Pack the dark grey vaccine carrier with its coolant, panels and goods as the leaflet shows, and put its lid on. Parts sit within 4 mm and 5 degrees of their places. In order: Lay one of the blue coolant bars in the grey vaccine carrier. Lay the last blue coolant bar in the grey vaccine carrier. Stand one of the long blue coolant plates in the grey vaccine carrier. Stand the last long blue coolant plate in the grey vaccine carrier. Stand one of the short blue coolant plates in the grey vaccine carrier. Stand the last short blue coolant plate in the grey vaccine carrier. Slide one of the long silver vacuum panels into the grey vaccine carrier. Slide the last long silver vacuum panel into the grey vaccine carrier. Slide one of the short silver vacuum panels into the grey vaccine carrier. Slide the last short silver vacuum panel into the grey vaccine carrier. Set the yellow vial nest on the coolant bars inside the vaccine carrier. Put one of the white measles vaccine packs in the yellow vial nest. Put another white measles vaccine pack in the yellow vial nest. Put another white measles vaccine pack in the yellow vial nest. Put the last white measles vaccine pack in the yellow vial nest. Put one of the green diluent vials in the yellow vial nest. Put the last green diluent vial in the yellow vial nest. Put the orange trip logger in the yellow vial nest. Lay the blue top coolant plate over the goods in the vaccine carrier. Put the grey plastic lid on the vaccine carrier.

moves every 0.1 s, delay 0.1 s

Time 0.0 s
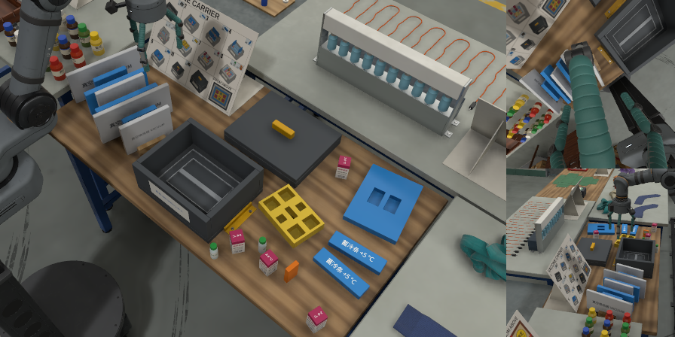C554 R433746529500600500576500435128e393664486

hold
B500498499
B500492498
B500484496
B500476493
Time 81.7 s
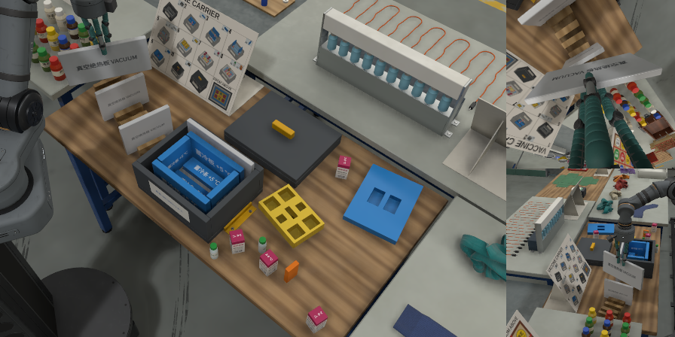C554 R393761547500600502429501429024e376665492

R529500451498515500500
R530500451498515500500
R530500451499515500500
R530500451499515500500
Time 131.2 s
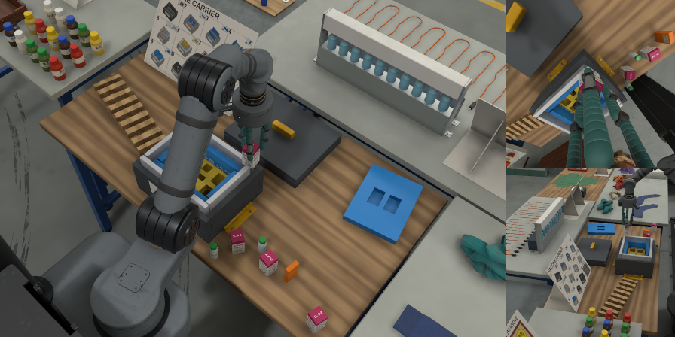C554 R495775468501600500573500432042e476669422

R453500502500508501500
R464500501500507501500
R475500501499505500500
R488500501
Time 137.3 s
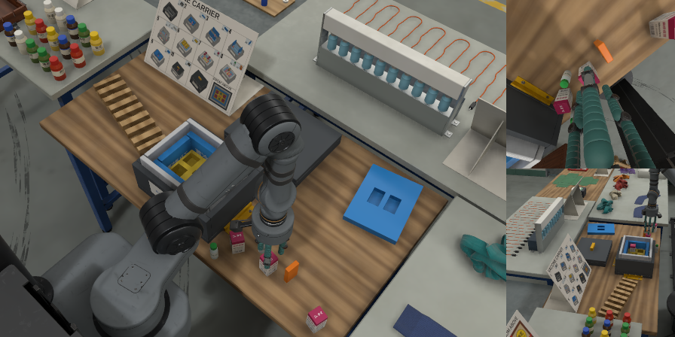C554 R514810406500600501574500433048e508678403

hold
R500508500
R500516500499499500500
R500518500
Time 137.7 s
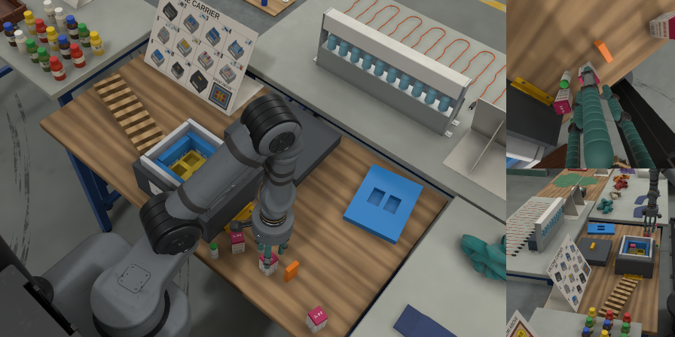C554 R513812406500600501574500433048e511681404

R500516500
R500510500
hold
hold
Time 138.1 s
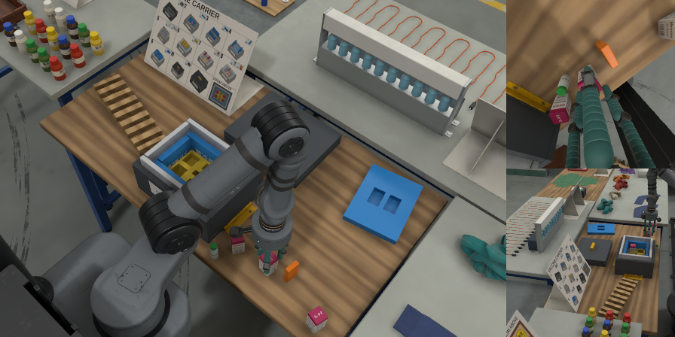C554 R514818406500600500575500433048e513685406

R500499500500500500492
hold
hold
hold
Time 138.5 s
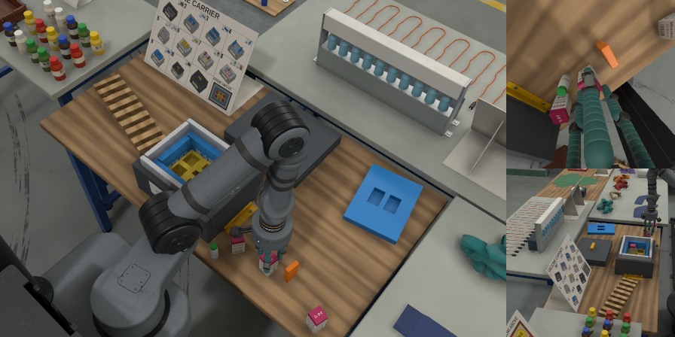C554 R514818406500600500575500433043e513685406

hold
hold
R500500500500500500497
hold
R500501499
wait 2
R500491500
R500480500
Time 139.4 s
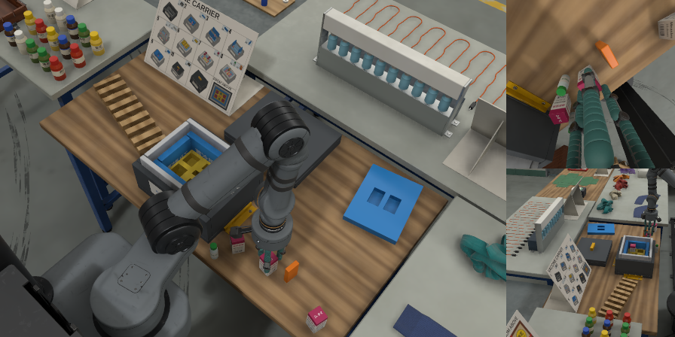C554 R513818406500600500575500433042e513684405

R499468501
R497458503
R493453507e453464487
R490453511e443468489
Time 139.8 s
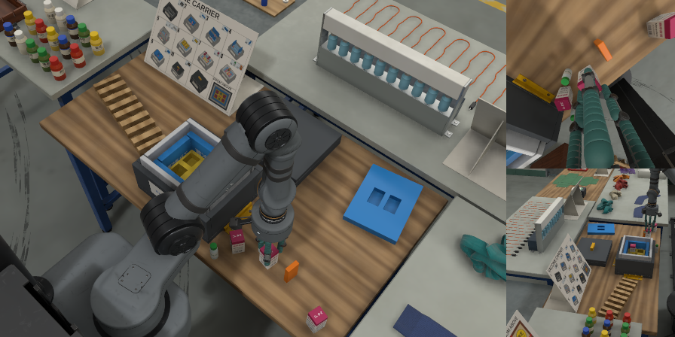C554 R513802407500600500575500433042e499669400

R484455517e442475494
R480459523500499500500e447480497
R476466528500497500500e454486501
R473473532500495500500
